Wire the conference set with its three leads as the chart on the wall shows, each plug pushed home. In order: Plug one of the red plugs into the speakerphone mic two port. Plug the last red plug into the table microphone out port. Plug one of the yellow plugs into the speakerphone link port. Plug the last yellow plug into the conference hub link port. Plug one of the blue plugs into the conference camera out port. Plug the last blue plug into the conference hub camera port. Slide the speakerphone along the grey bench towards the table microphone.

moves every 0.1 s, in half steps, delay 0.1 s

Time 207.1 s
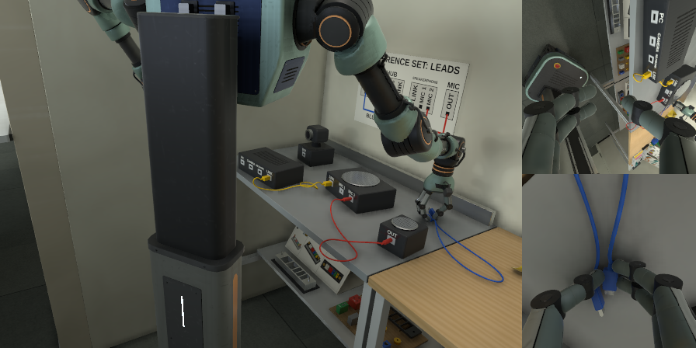C522 R639645526497600500400497502011t500486644i512512646m488516647e586562473 L440605588557581487581448526030t500524646i512477647m488477647e377490565

Ri500497499m500494498
Rt500504499i500496498m500493497
Rt500505499i500495498m500492497
Rt500506498
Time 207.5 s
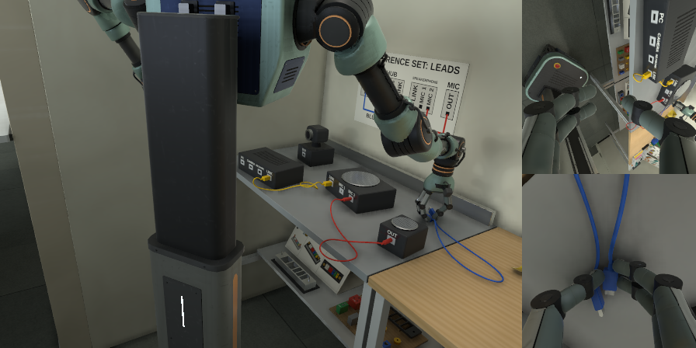C522 R639645526497600500400497502011t500486644i512512646m488516647e586562473 L440605588557581487581448526030t500524646i512477647m488477647e377490565

hold
Rt500508498i500494498m500491497
Rt500508497i500493497m500490496
hold
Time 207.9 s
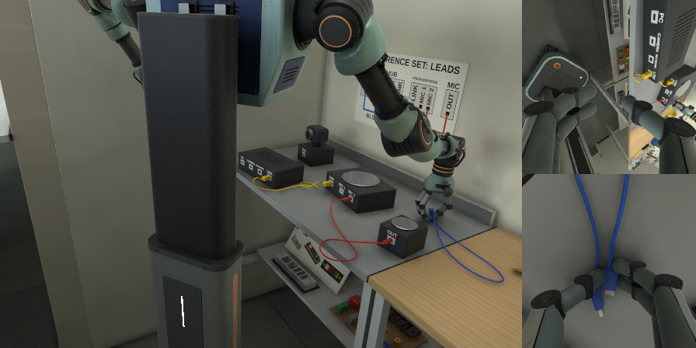C522 R639645526497600500400497502010t500487644i512512646m488516647e586562473 L440605588557581487581448526030t500524646i512477647m488477647e377490565

hold
Rt500504499i500496499m500493498
Rt500502500i500498500m500495499
hold
hold
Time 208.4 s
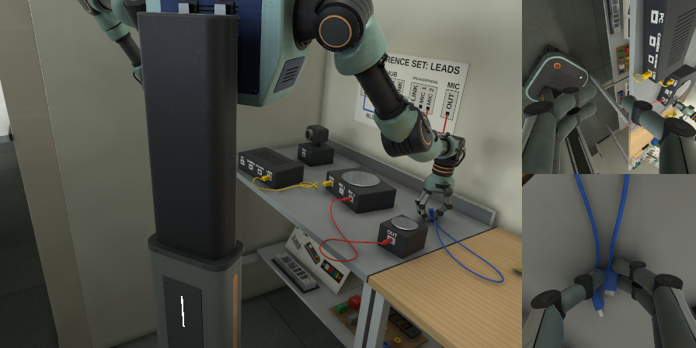C522 R639645526497600500400497502011t500486644i512512646m488516647e586562473 L440605588557581487581448526030t500524646i512477647m488477647e377490565

Rt500504499i500496498m500493497
Rt500505499i500495498m500492497
Rt500506498i500494498m500491497
hold
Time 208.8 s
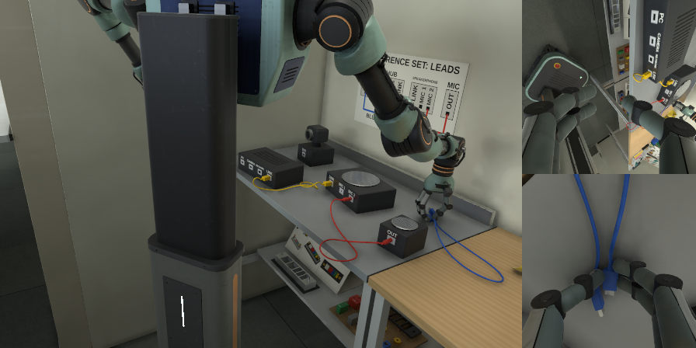C522 R639645526497600500400497502011t500486644i512512646m488516647e586562473 L440605588557581487581448526030t500524646i512477647m488477647e377490565

Rt500508497i500493497m500490496
hold
Rt500509497i500492497m500489496
hold
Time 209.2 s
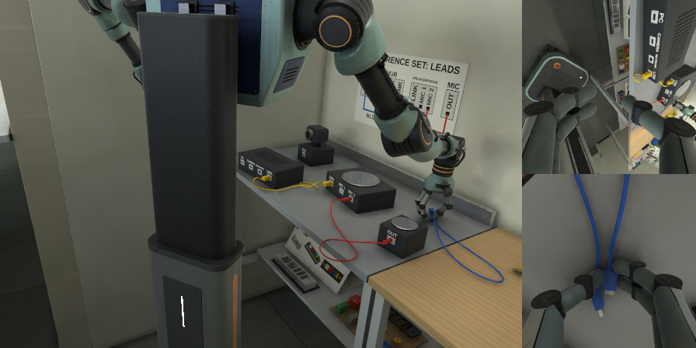C522 R639645526497600500400497502010t500487644i512512646m488515647e586562473 L440605588557581487581448526030t500524646i512477647m488477647e377490565

hold
Rt500505499i500496499m500493498
Rt500502499i500498499m500495498
hold
Rt500504499i500496499m500493498
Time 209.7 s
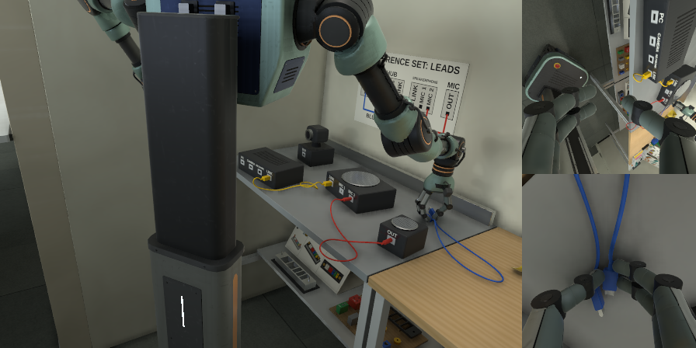C522 R639645526497600500400497502011t500486644i512512646m488516647e586562473 L440605588557581487581448526030t500524646i512477647m488477647e377490565

hold
R498502496t500506498i500495498m500492497
R498490496
R501474497t500508498i500494498m500491497
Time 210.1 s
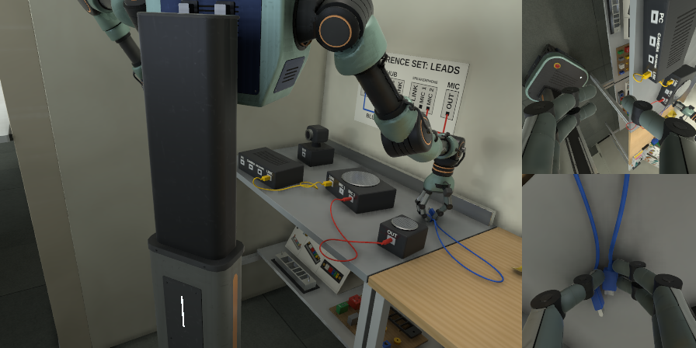C522 R638644526497600500400497502010t500486644i512512646m488515647e586563473 L440605588557581487581448526030t500524646i512477647m488477647e377490565

R504446500t500503500i500498500m500495499
R502424499502500499500t500500501i500499500m500499500
R503402501501502497500t500500501i500499500m500499500
R498502496500500500500t500500503i500498502m500499502
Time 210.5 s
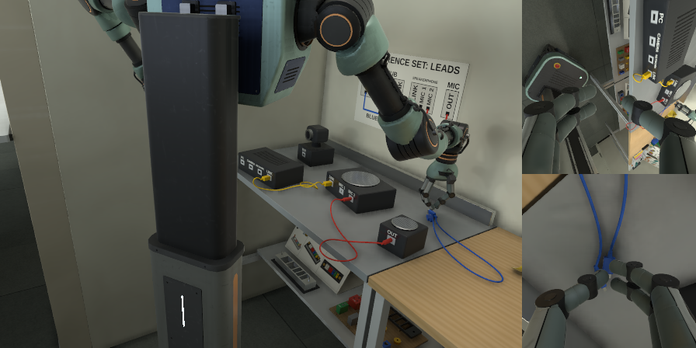C522 R639632527498600501400498503001t500491643i512508645m488509645e588563468 L441605588557581487581448526030t500524646i512477647m488477647e377490565

Rt500501502
Rt500502501i500498501m500498501
Rt500504500i500497500m500496500
Rt500509496i500492497m500493497
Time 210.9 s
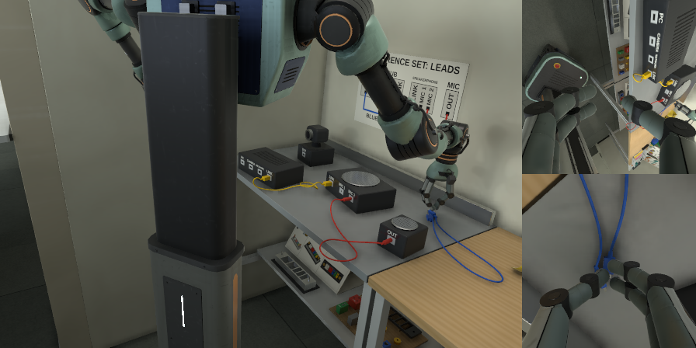C522 R639635527498600500400498503000t500492645i512506647m488507646e588563468 L441605588557581487581448526030t500524646i512477647m488477647e377490565

Rt500515492i500487494m500488495
Rt500509494i500493495m500494496
R499498498t500493500i500507500m500507500
Rt500482502i500519501m500519501
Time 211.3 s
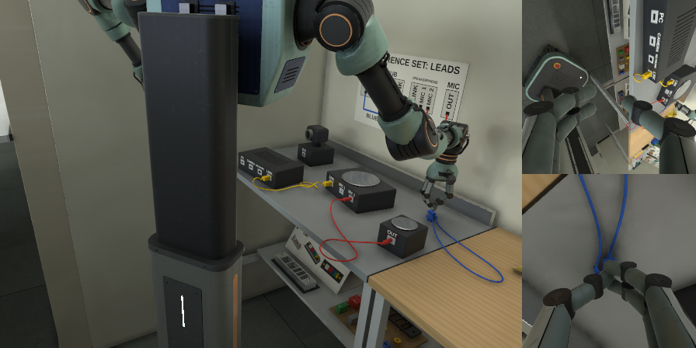C522 R639635526498600500400498503000t500497643i512503645m488504645e588563468 L441605587557581487581448526030t500524646i512477647m488477647e377490565

Rt500480503i500520502m500520502
Rt500483501i500516501
Rt500491500
Rt500496500m500503500
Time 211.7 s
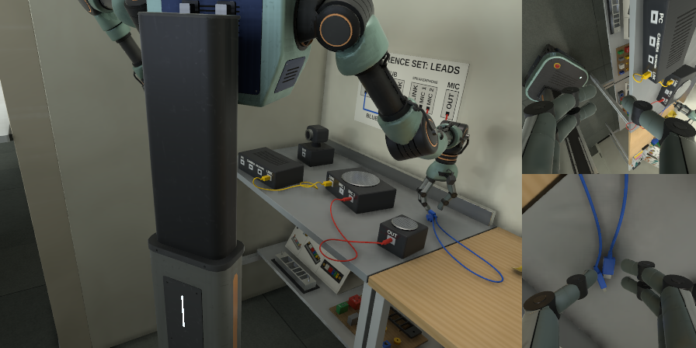C522 R639635527497600500400497503030t500476645i512523647m488523647e588563468 L441605588557581487581448526030t500524646i512477647m488477647e377490565

hold
hold
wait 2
R489508501500502500500
R480516505499506498500
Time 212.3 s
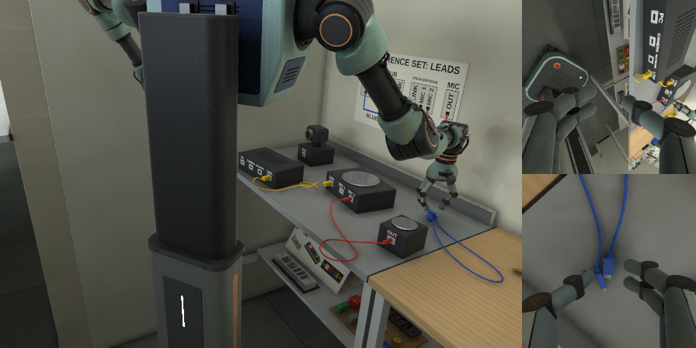C522 R639635527498600500400498503034t500474645i512525646m488525646e588563468 L441605588557581487581448526030t500524646i512477647m488477647e377490565

R470524507500508496500
R468526508500508496500
R478524506499506498500
R492520502
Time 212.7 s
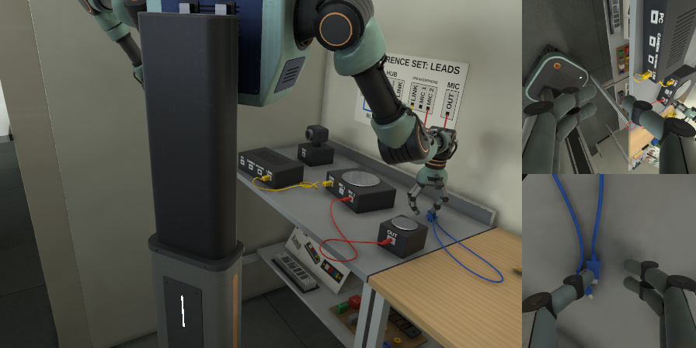C522 R633641529500600500400500508034t500474645i512525646m488525646e583566468 L441605588557581487581448526030t500524646i512477647m488477647e377490565

R499512498
R501508497
hold
hold
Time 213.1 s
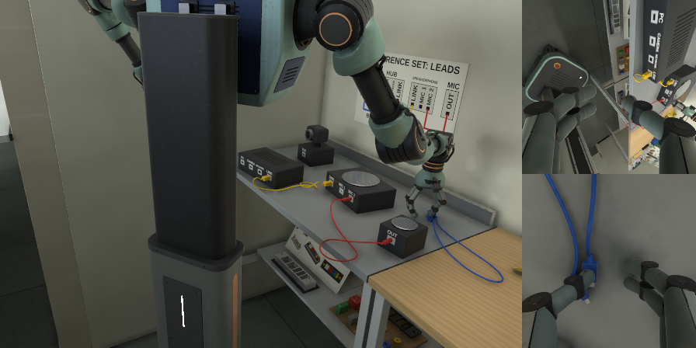C522 R633643529500600500400500509033t500475645i512525646m488525646e582566470 L440605587557581487581448526030t500524646i512477647m488477647e377490565

hold
R494504496
R487504495
R480504496501500502500t500499501
R475504494
